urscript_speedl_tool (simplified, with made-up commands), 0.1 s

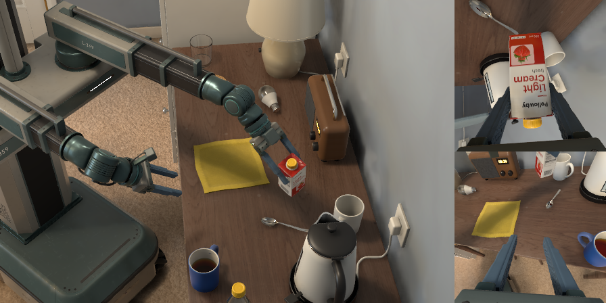R -140 1339 1150, 66 67 34, 24 24 -94, 44. L 172 1335 1187, 60 65 -46, 73 -22 64, 54. Camera 2302, 0 73 69, 100 0 0

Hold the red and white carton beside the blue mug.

right: speedl(in_tool([0.023, 0.069, 0.005, -0.10, -0.01, 0.34]), a=5)
right: rq_move(115)
left: speedl(in_tool([-0.058, -0.164, 0.065, 0.50, 0.07, 0.77]), a=5)
left: rq_move(90)
